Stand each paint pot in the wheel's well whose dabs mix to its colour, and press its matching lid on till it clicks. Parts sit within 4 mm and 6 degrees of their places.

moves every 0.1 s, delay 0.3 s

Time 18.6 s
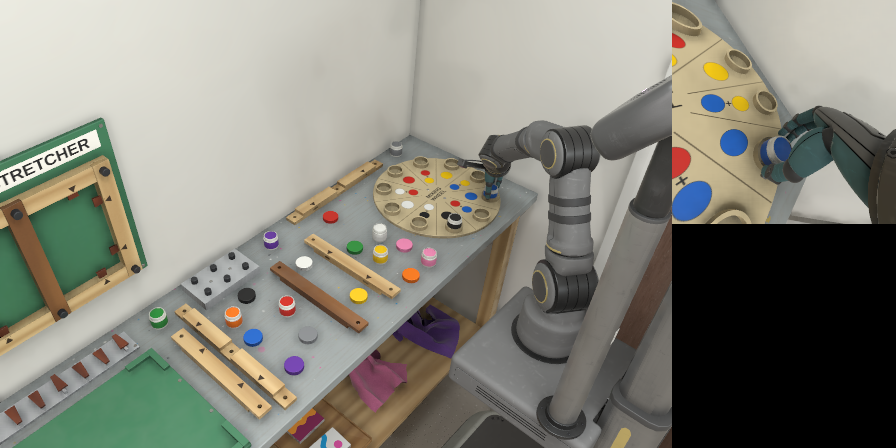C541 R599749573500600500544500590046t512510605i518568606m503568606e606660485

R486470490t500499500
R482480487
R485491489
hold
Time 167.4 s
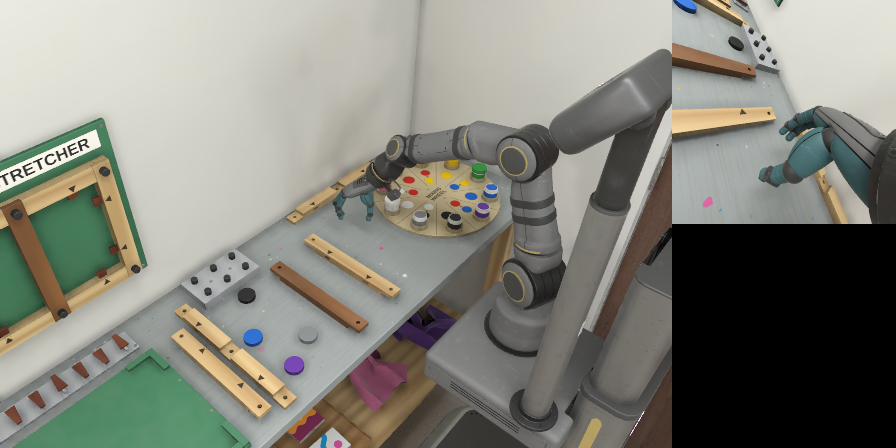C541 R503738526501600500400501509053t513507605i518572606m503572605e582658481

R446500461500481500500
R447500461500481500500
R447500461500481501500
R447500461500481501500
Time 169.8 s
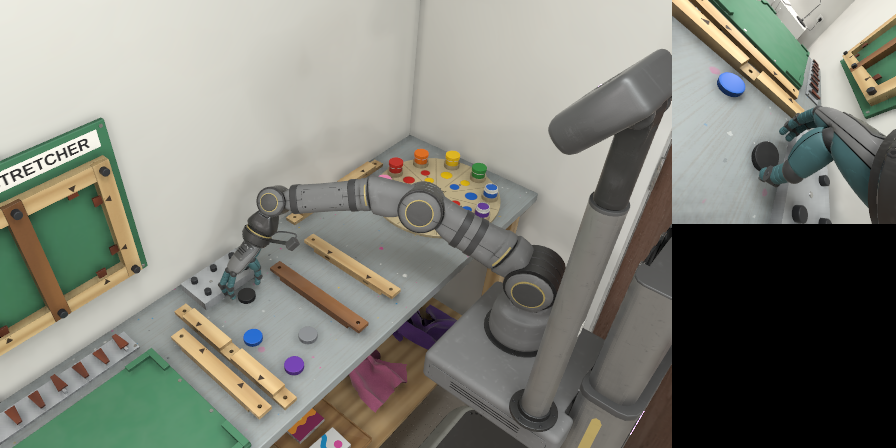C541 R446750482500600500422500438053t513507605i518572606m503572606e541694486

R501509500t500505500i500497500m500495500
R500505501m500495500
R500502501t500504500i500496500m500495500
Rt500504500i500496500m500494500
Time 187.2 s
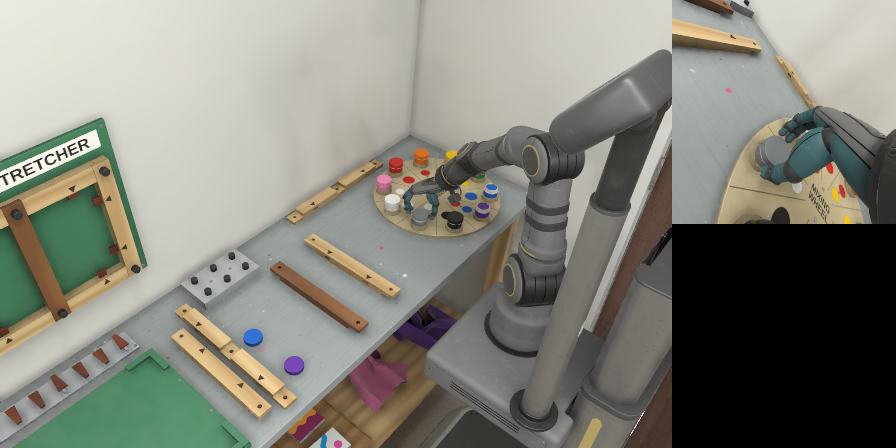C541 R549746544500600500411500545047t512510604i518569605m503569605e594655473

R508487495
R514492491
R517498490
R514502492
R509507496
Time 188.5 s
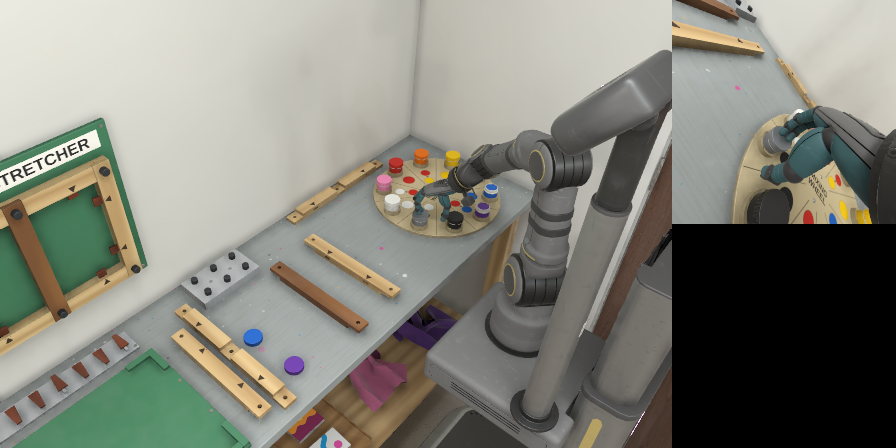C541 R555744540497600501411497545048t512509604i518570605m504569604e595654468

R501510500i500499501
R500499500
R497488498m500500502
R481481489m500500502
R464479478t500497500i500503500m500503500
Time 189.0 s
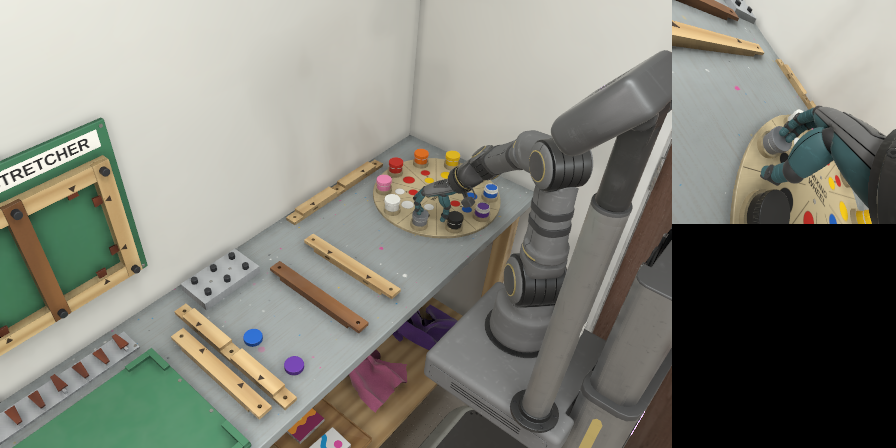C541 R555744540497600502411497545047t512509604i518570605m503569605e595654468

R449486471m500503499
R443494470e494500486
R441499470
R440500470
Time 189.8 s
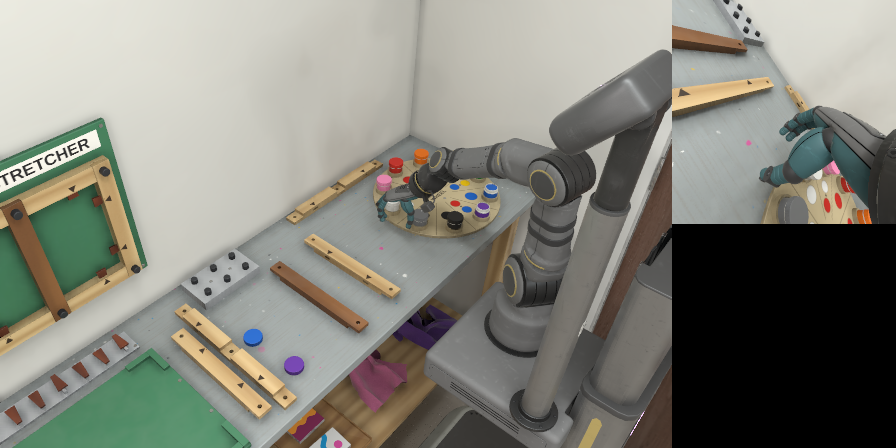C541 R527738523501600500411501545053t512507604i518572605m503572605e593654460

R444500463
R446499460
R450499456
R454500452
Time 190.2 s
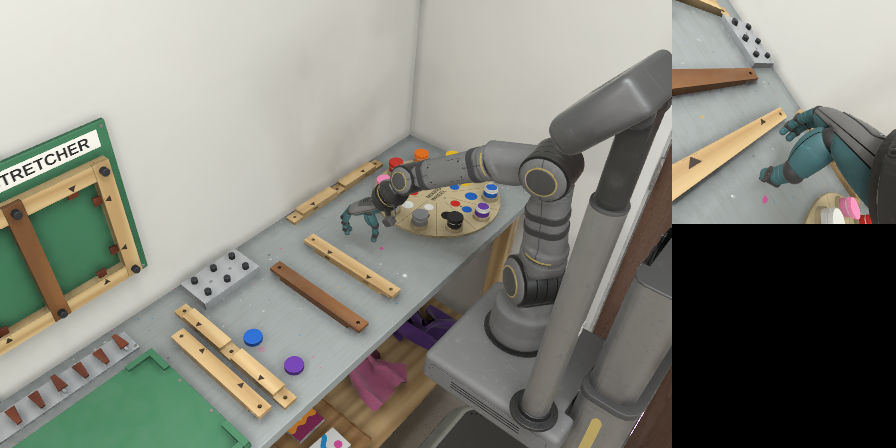C541 R506738510501600500410501545053t512507604i518572605m503572605e589655467

R461500448
R468500444
R476500440
R482500437
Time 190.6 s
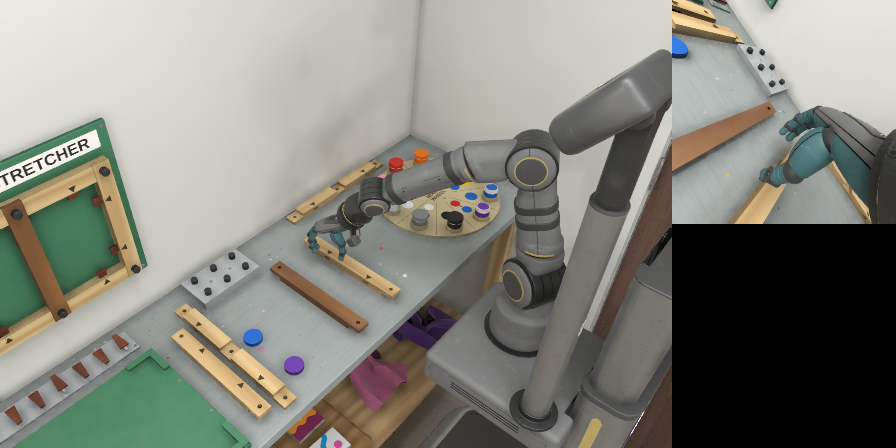C541 R489738493501600500410501544053t512507604i518572605m503572605e582657473

R487499435
R491499434
R494501434
R495504435e477509493
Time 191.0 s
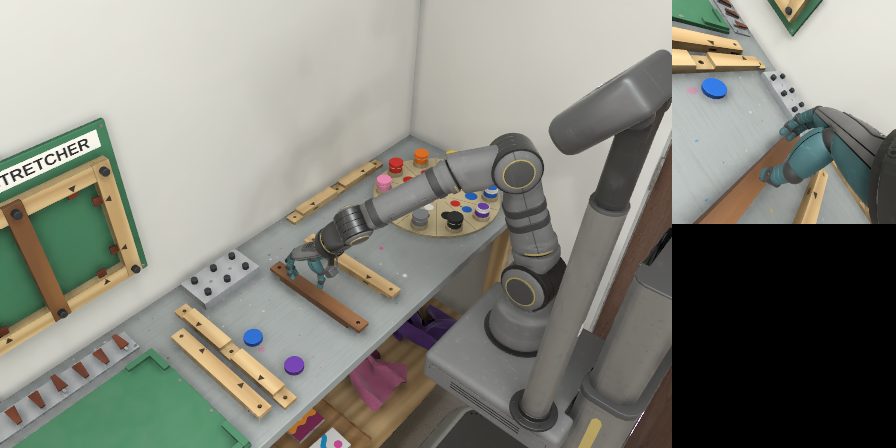C541 R480738471500600500411500545053t512507604i518572605m503572605e575658471

R493514439
R491523447
R493529466
R497529485
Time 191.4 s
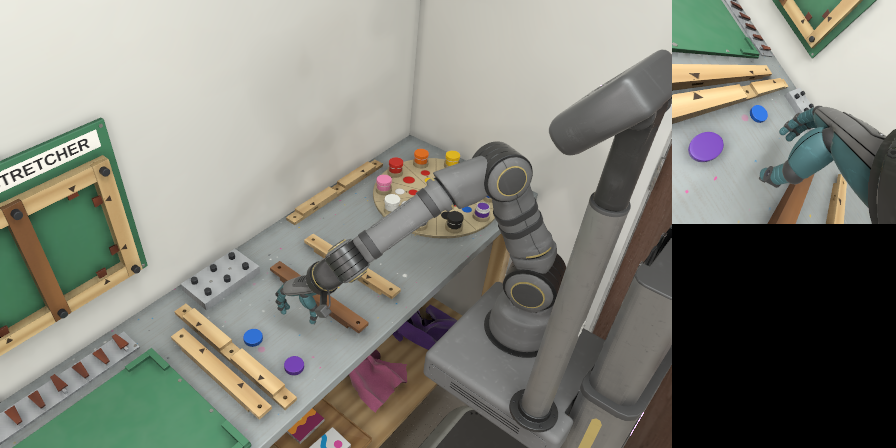C541 R479739447500600500411500545053t512507604i518572605m503572605e567661468

R500520497
hold
hold
hold
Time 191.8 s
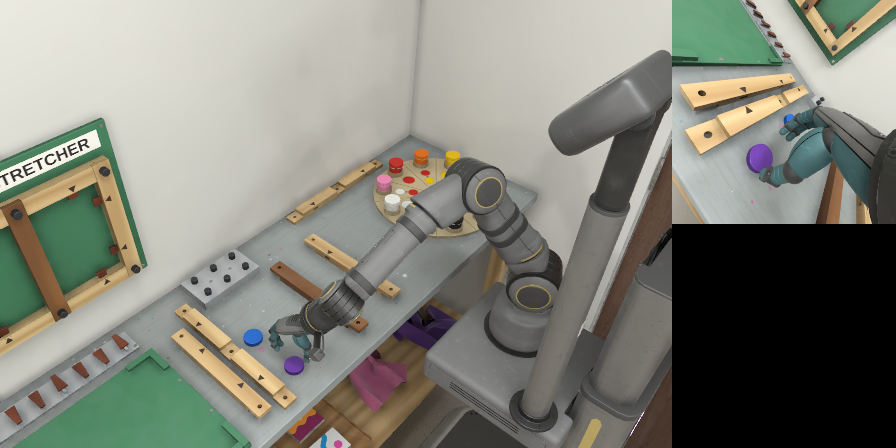C541 R477749435500600500411500545053t512507604i518572605m503572605e559666465

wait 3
R501499502
hold
R501499502
hold
hold
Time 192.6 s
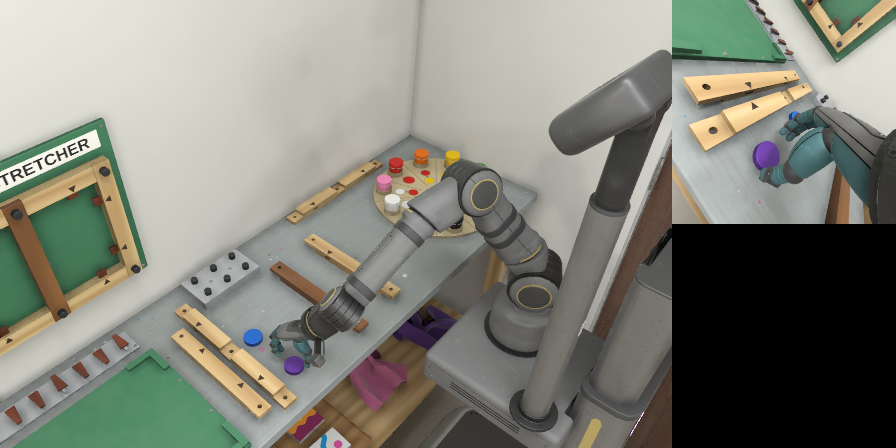C541 R477750435500600500411500545053t512507604i518572605m503572605e559666466

R500504501
R500509501
R500512501
R500511501t501503500i500498500m500497500
R500508501t501505500i500496500m500495500
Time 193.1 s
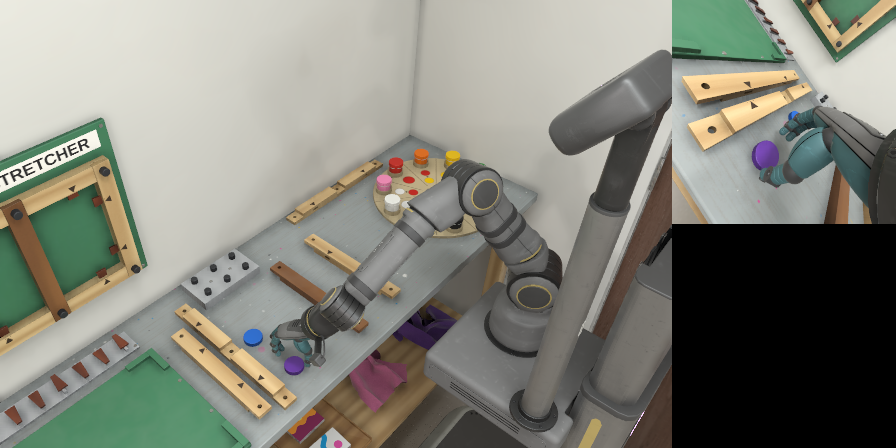C541 R477751435500600500411500545053t512507604i518572605m503572605e558667465

R500505501t500505500i500496500m500495500
R500503501t500505500i500495500m500495500
Rt500504500i500495500m500495500
Rt500504500i500495500m500495500
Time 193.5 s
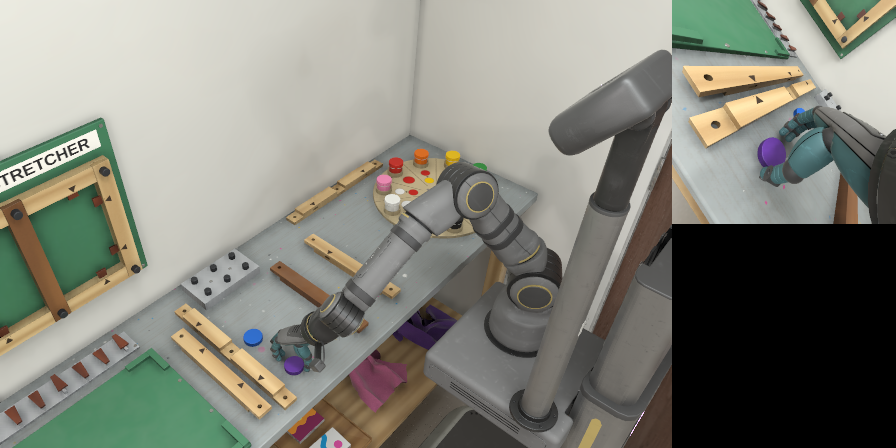C541 R477755435500600500411500545047t513510604i518569605m503569605e557668465

Rt500504500i500495500m500495500
Rt500504500i500494500m500495500
R501497502t500499500i500500499m500494500
R502487502500502500500t500506499i500496499m500498499
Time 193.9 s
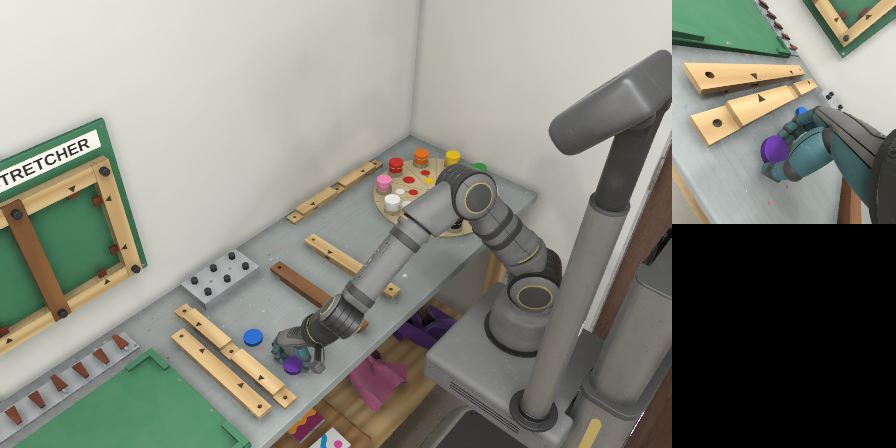C541 R477755435500600500411500545037t513514604i518564606m503563605e556668465

R504475505500505500500t501514497i500492498m500498498
R511463514500511500500t501518496i500490498m500498498
R519458526500515500500t501513498i500492499
R528464539500518500500t501513498i499491499m501495499
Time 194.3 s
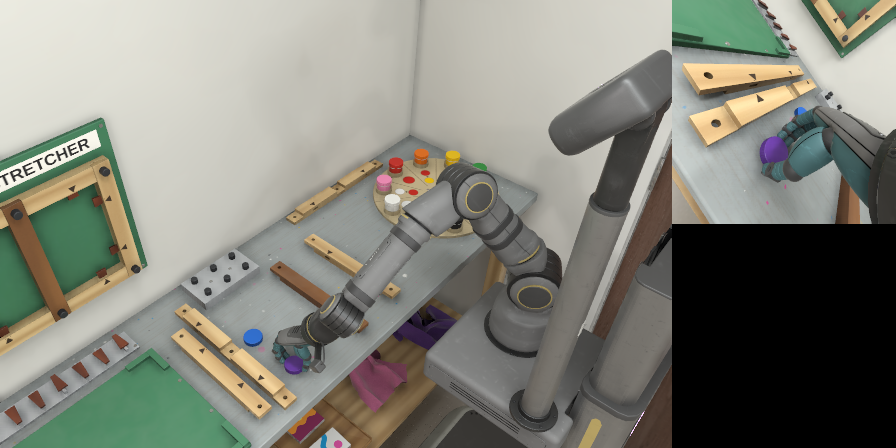C541 R477753435500600500411500546035t513513605i518562605m503561606e558666465

R533474547500519500500t501514498i499490498
R536485553500519499500t501516497i499488498m501494499
R536492556500519499500t501518496i499488497
R537497557500519499500
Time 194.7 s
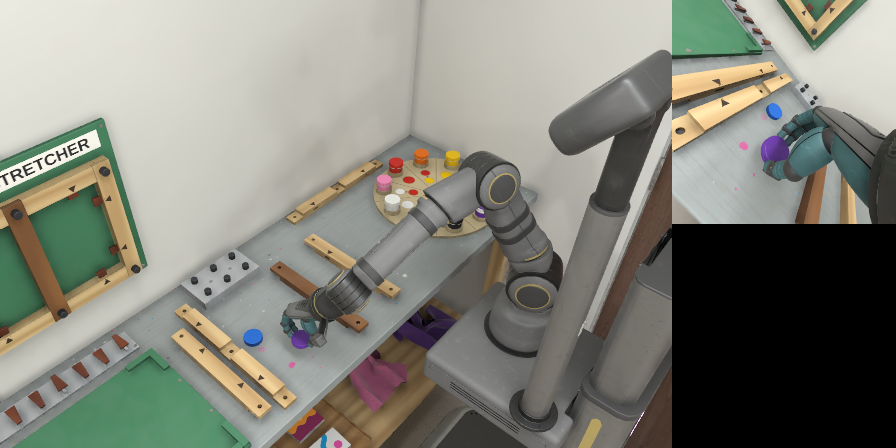C541 R484740445499600500421500561034t513515604i518562605m503561605e571659465

R538499557500520500500
R539499556500520500500
R539499556500520500500
R540500554501519499500
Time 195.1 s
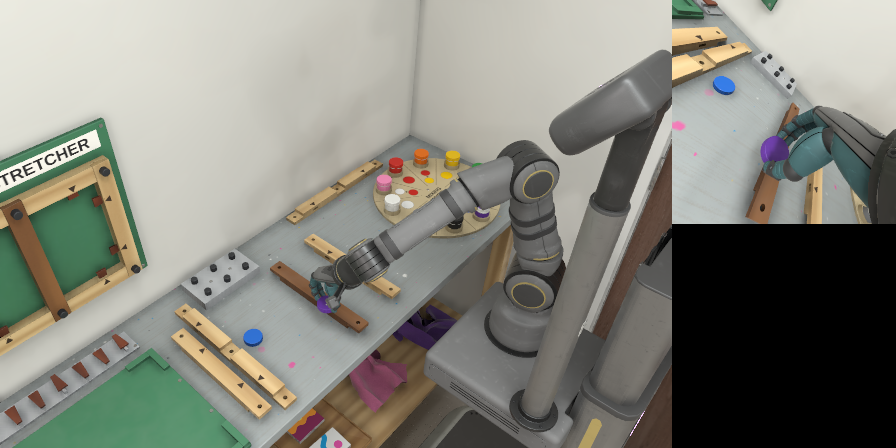C541 R496737465500600499438500578033t513515604i518562605m504561605e585655462

R542500553501519499500
R544500551500519499500
R546500550500519500500
R547500548500519499500
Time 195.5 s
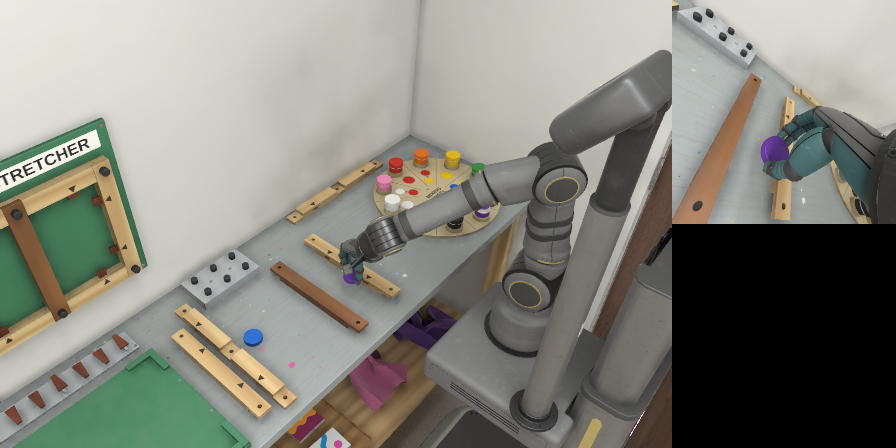C541 R510737485500600500459500591033t513515604i518562605m504561605e594654459

R548500546500519499500
R550500544500519499500
R551500543501519500500
R552499542501519500500
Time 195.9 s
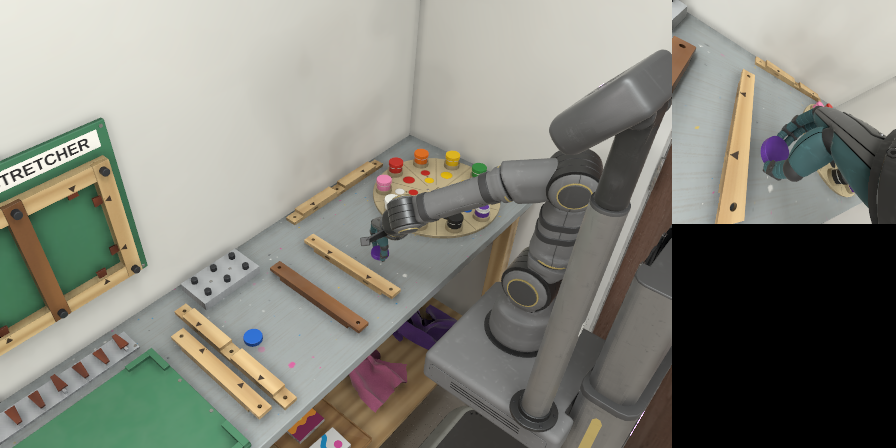C541 R526737504500600500481500598033t513515604i518562605m504561605e600654455

R553499541501519500500
R554500540500520499500
R555500539500520499500
R555500538500519499500
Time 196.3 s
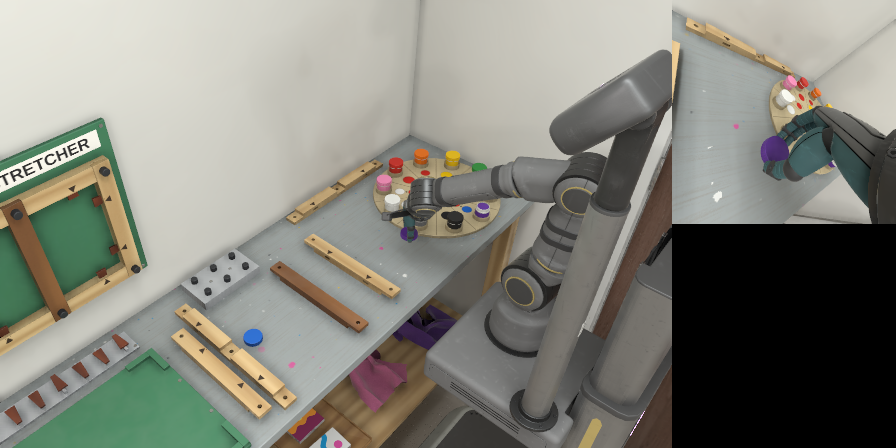C541 R544737520499600500505500600033t513515604i518562605m504561605e603655452

R555500538500519499500
R555500538501519499500
R555500538501519500500
R554501538501519500500
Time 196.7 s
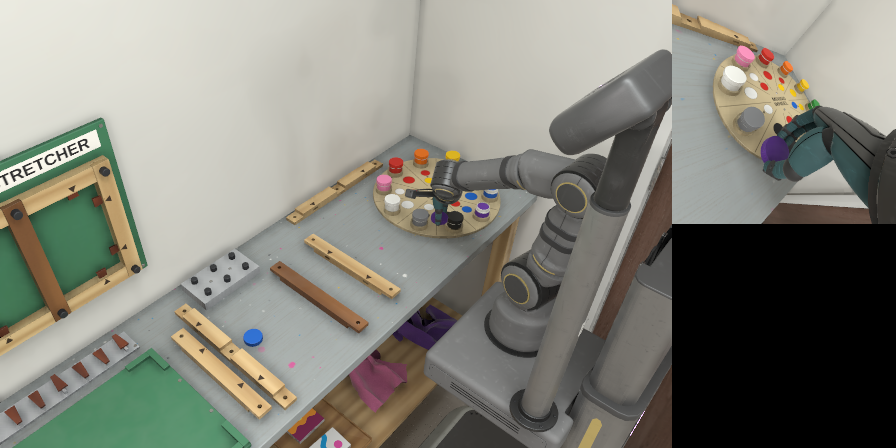C541 R563737534500600499529501596033t513515604i518562605m504561605e601655453

R549504536500518499500
R535512527500513499500
R520518516500508499500
R508516507501504500500
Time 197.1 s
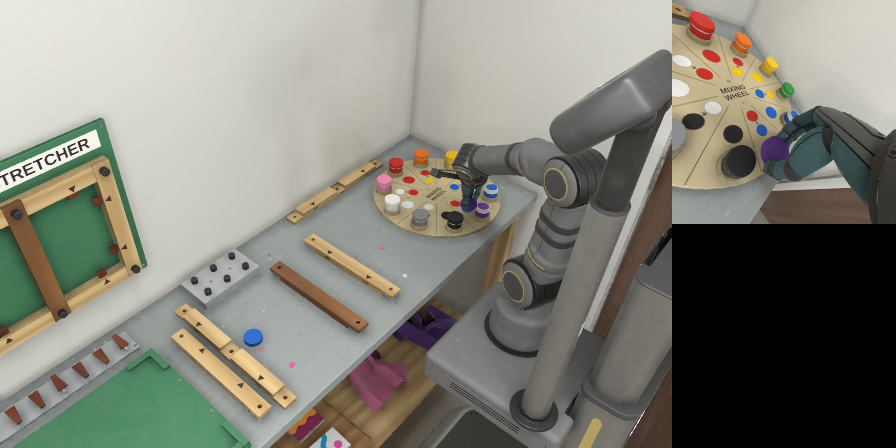C541 R583737548499600500551501586033t513515604i518562605m504561605e598654461

hold
hold
hold
hold
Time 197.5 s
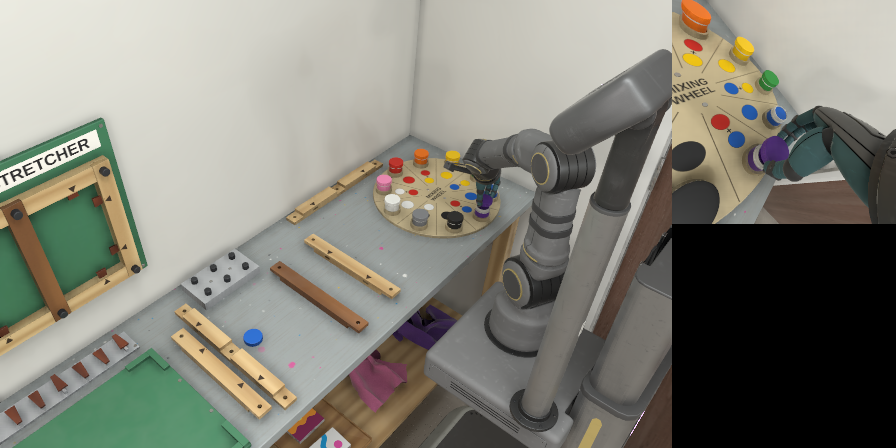C541 R590742554500600500560500580033t513515604i518562605m504561605e596654467

hold
hold
R499500500
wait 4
R499502500
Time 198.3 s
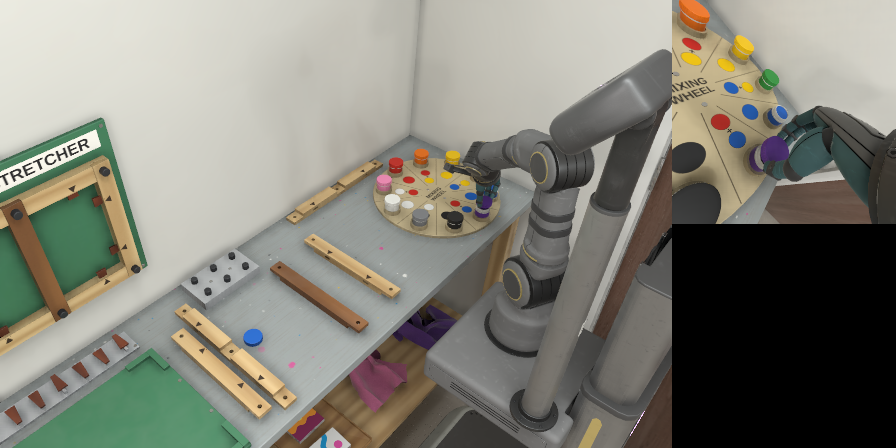C541 R590743554500600500560500580033t513515604i518562605m504561605e596654467

R499505500
R499507500
R500507500
R500506500
R500505500t502515497i500490498m500495499
Rt501506499i500496499m500498499
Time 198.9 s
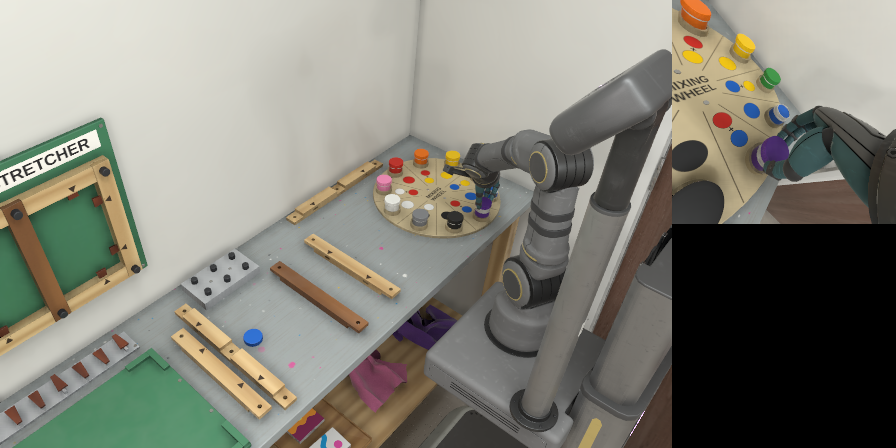C541 R590744553500600500560500580033t513515604i518562605m504561605e595654468

Rt500499500i500501500m500501500
hold
Rt500498500i500502500m500502500
Rt500498500i500502500m500503500
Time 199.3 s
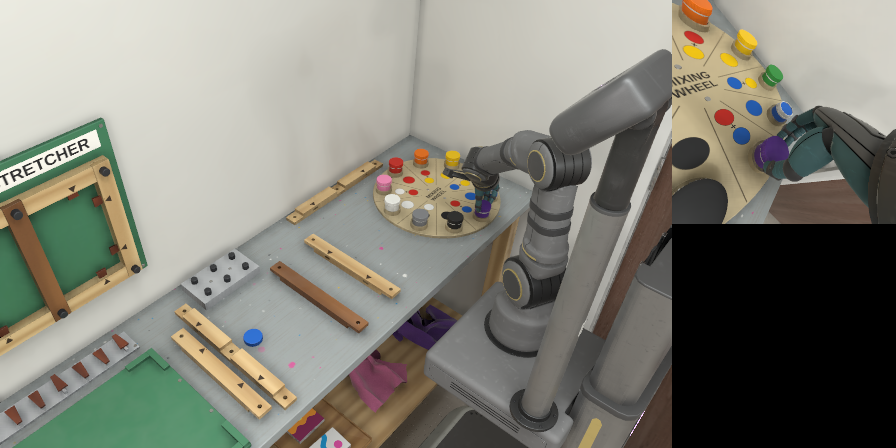C541 R590746553500600500560500580034t513515604i518562605m503561605e595654469

Rt500496500i500505500m500505500
Rt500496500m500506500
Rt500498500
hold
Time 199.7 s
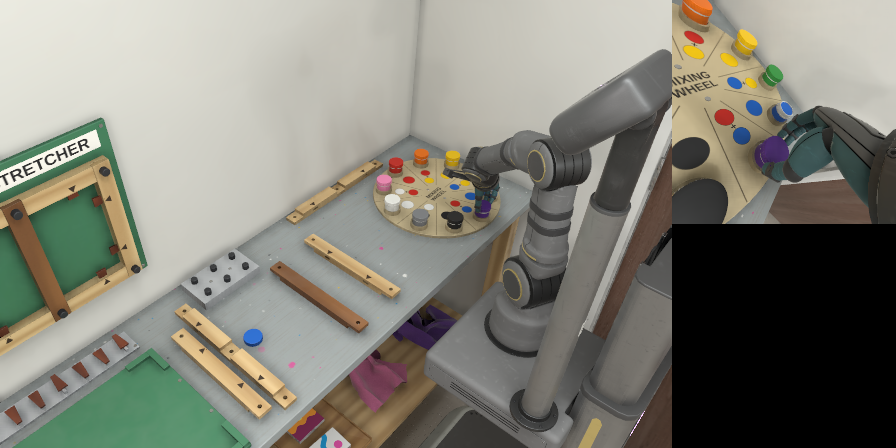C541 R590746553500600500560500580040t513512604i518565605m503564605e595654469

Ri500501500
hold
hold
R500494501
R499488500
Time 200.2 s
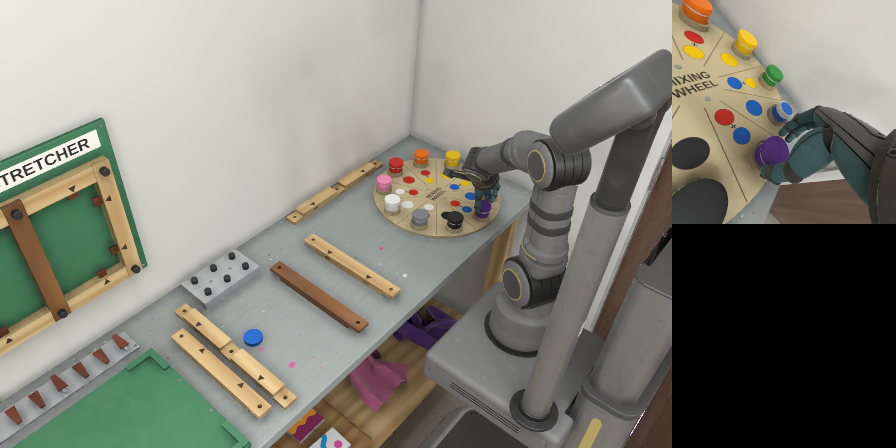C541 R590746553500600500560500580047t513510604i518569605m503569605e595654469

R494488493
R488492487
R486498485
R488503487
R493507492
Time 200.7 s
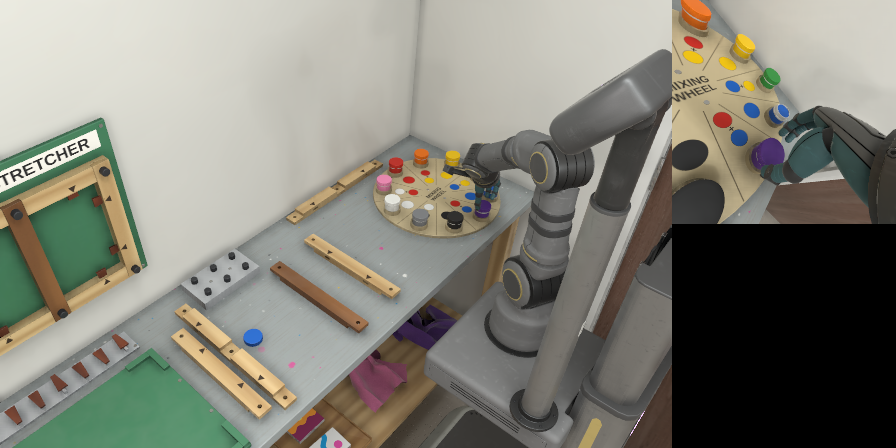C541 R589743552500600500559500580047t513510604i518569605m503569605e596654465

R497510497
R499512500
R499513500499500500500
R499513500
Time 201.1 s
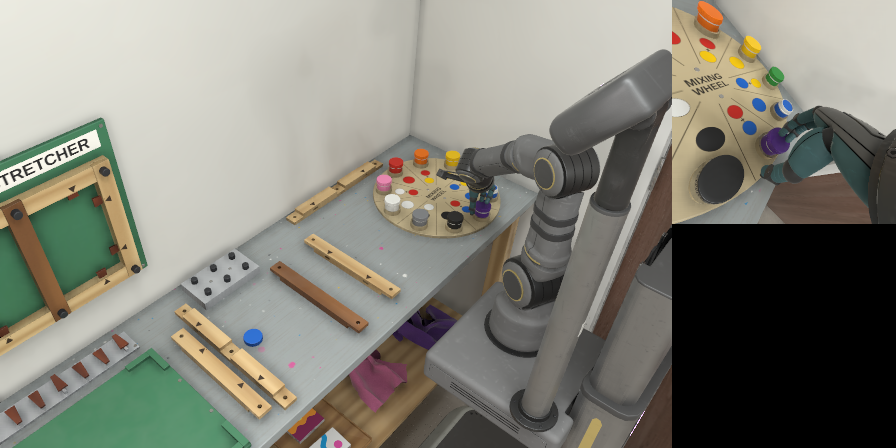C541 R585744547500600501560500580047t513510604i518569605m503569605e596654464

hold
R500512500
Rm501500502
hold
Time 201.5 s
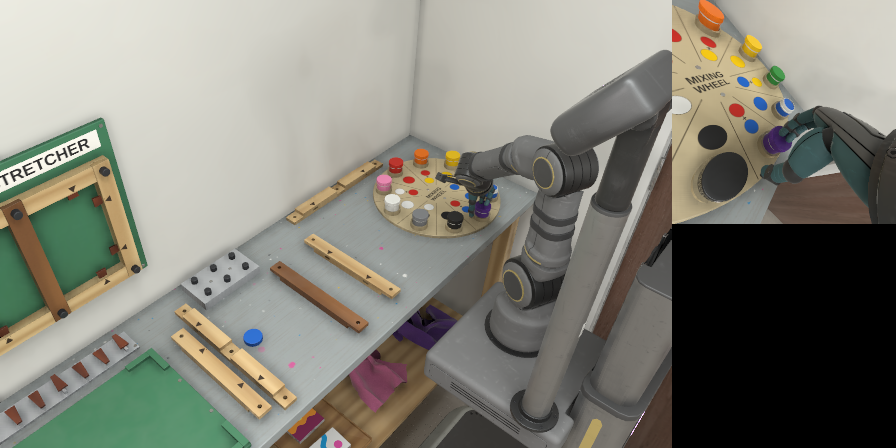C541 R585744547501600502560498580047t513510604i518569605m503569604e596654464

R500510500i500500501
R499500500
R496489498497498501500
R482482489497495501500i500500501
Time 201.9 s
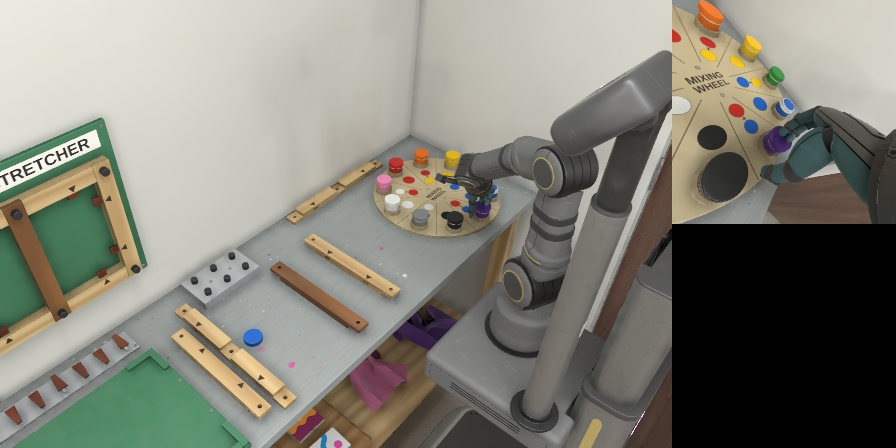C541 R585744547501600503560497580047t513510604i518569605m503569604e596654464

R467479478498491501500t500497500i500503500m500502500
R454486469499489501500
R449494466499488500500
R446499465499487500500
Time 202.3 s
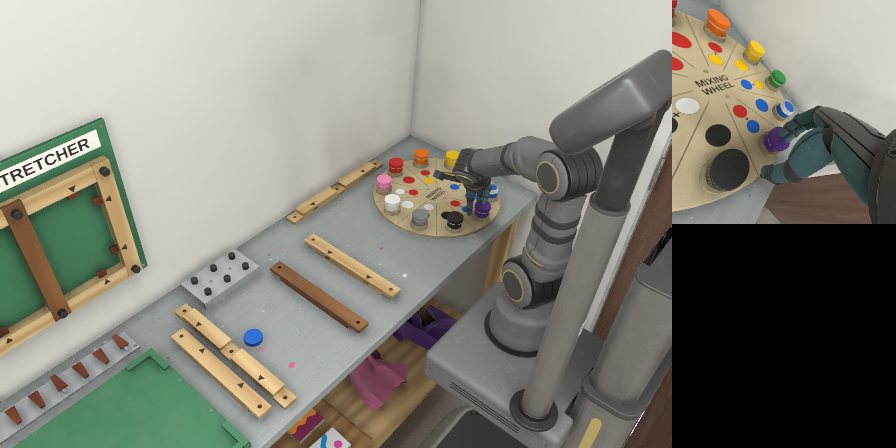C541 R580739543500600500555499583048t513509604i518570606m504570606e598654459

R445500464499487500500m500501499
R445500464500487501500
R446500464500487501500
R446500465499487501500
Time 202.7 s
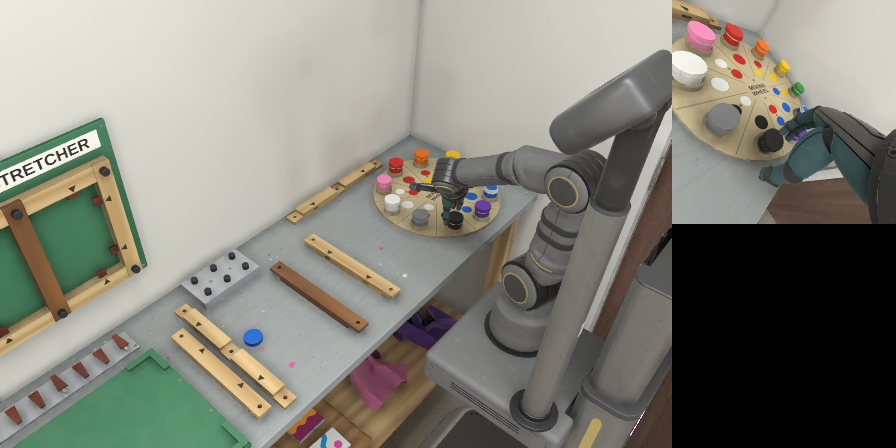C541 R561738530501600500541500591052t513507604i518572606m504572606e600654455

R446500464499488500500
R446500464499488500500
R446500464500487500500
R446500465500487501500
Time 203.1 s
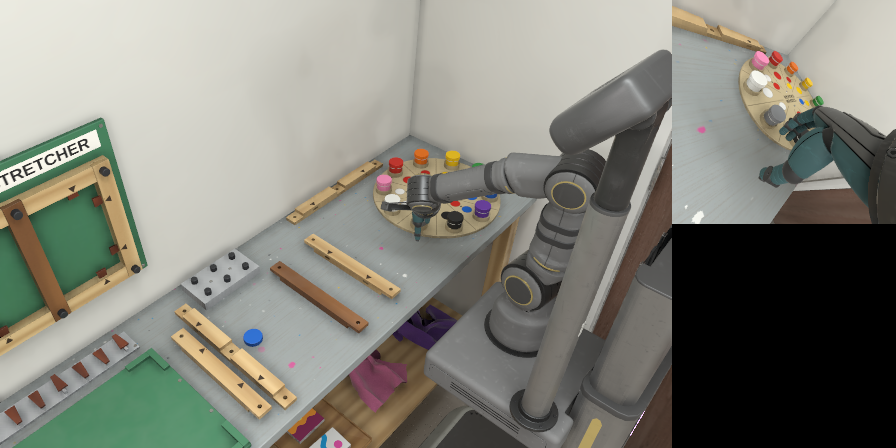C541 R542738516500600500526500596053t513507604i518572606m504572605e598654456

R446501465499487501500
R446500464499488501500
R445500464499487500500
R446500464500487500500
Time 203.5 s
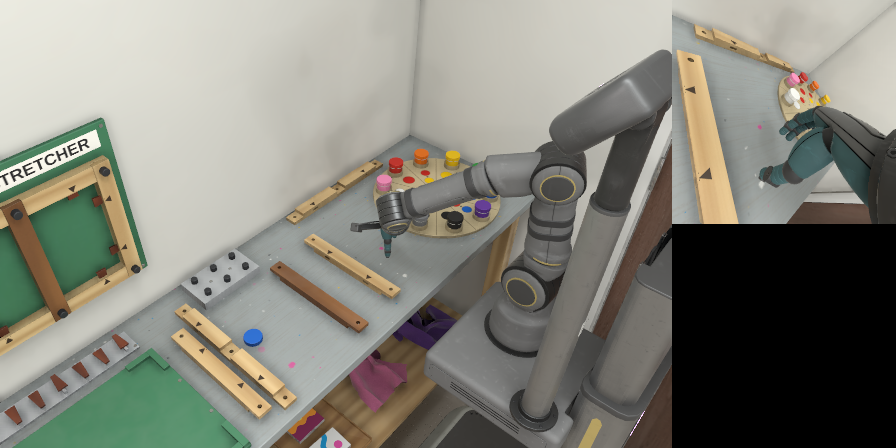C541 R523738502500600500511500599053t513507604i518572606m504572605e590654462

R446500465500487501500
R446500465500487501500
R446500464499487501500e460518514
R446500464499488501500
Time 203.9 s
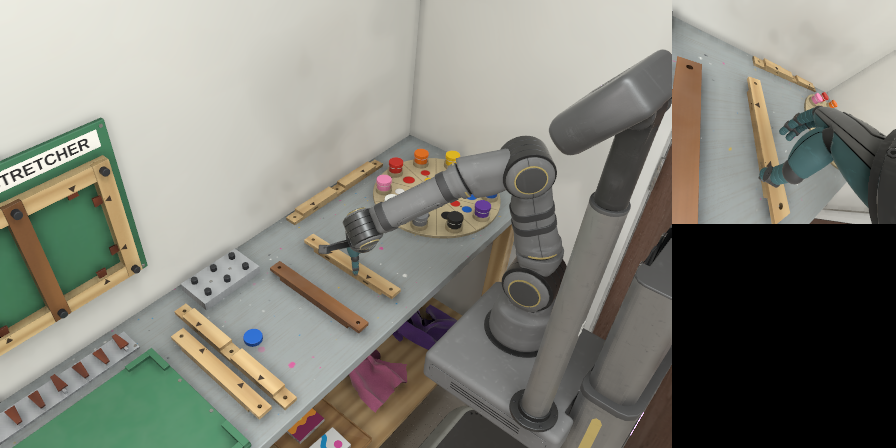C541 R503738489501600500495500600053t513507604i518572606m504572605e578657468

R446500465499488501500
R446500465500487501500
R447500465500487500500
R447502464500487500500
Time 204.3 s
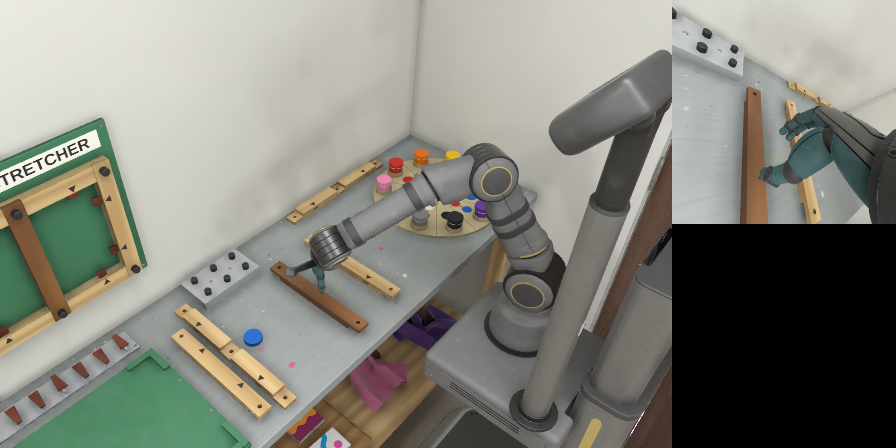C541 R484738475500600500480500598053t513507604i518572606m504572605e562664472

R448505465500487501500
R450514467500486501500
R456523472500486501500
R471529482500490501500
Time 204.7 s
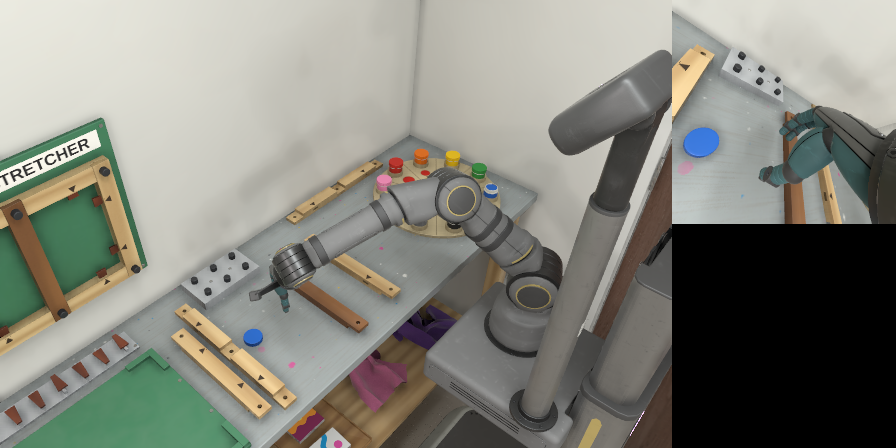C541 R465739461501600500464501593053t513507604i518572606m504572605e548676467

R487528493
R497519500
hold
hold
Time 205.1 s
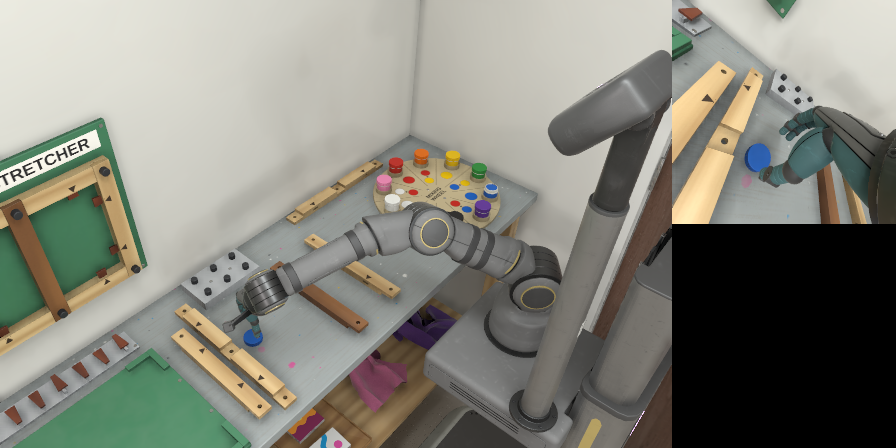C541 R453748453501600500453500588053t513507604i518572606m504572605e539688461

hold
hold
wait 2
R502499501
hold
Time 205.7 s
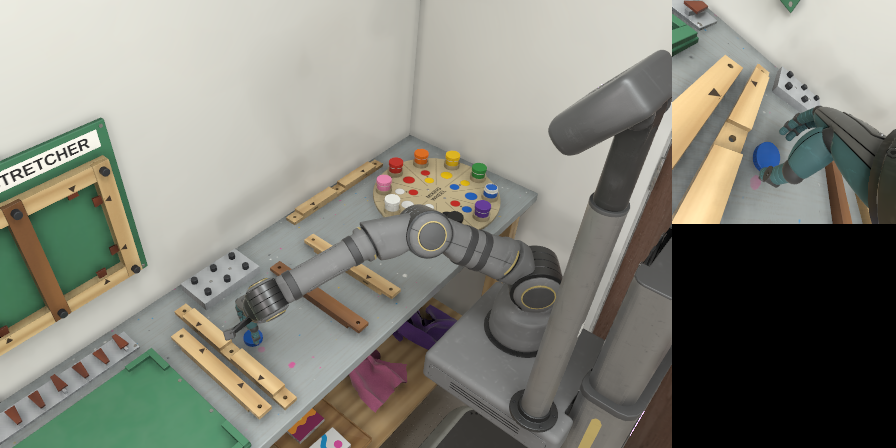C541 R453750453500600500453500588053t513507604i518572606m504572605e539688461

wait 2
R501504501
R501509500
R501512500e497506504
R501512500t500503500i500498500m500497500e497506504
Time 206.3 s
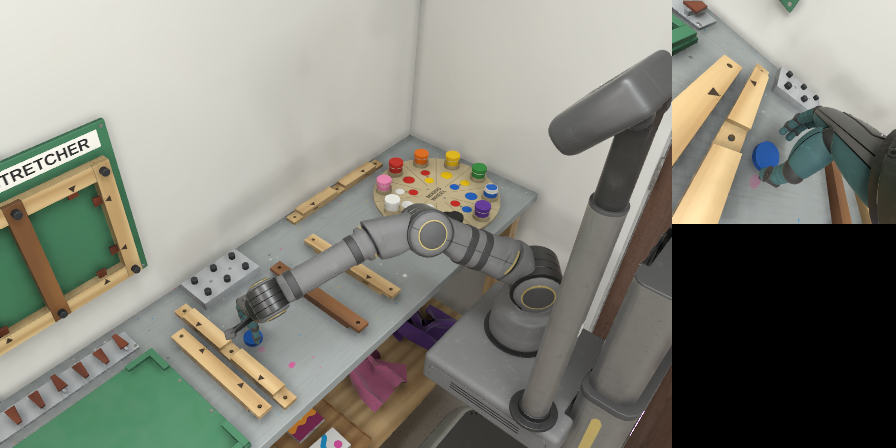C541 R453750453500600500453500588053t513507604i518572606m504572605e539688461

R501508501t500506500i500496500m500495500e498503503
R501505501e499501500
Rt500505500i500496500m500495500
Rt500504500i500495500m500495500
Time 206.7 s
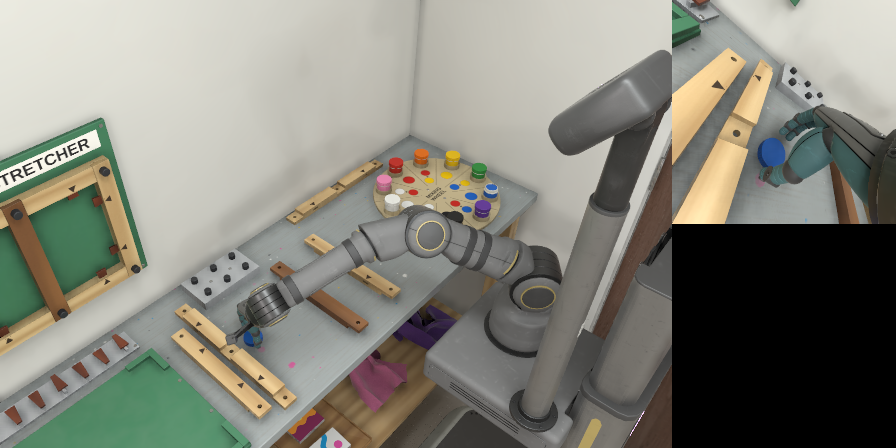C541 R454754453500600500453500588051t513508604i518571606m504571605e538689462

R500500501t500504500i500495500m500495500
Rt500504500i500495500m500495500
Rt500504500i500494500m500495500
R501498501t500502500i500497500m499500500
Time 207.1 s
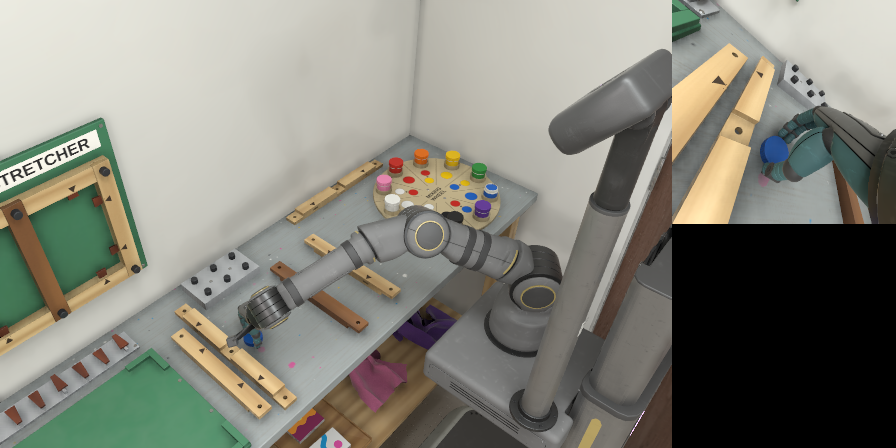C541 R454755452500600500453500588039t513514604i518566606m504565605e538690462

R502488501500501500500t500509499i500494499m500499500
R504475504500503500500t501516497i499491498m500497499
R514463511500506500500t501518496i499489497m500495498
R525458520500509500500t501514498i499491498m500494499
